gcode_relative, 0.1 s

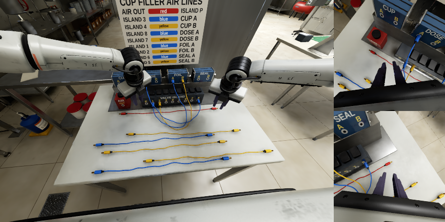R 517 -312 943, 27 -21 -94, -61 -79 0, 24. L 569 102 962, 31 13 -94, 61 -79 9, 24. Base. Head -5 50. Camera 147 -7 1369, 64 -6 -77, -9 -100 0

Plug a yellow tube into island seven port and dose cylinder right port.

T1 G91 G1 X-8.3 Y-6.9 Z-1.0 A0.0 B-0.2 C-4.1 S24.2
T2 G91 G1 X-10.7 Y3.8 Z-5.0 A0.2 B0.3 C3.8 S24.2
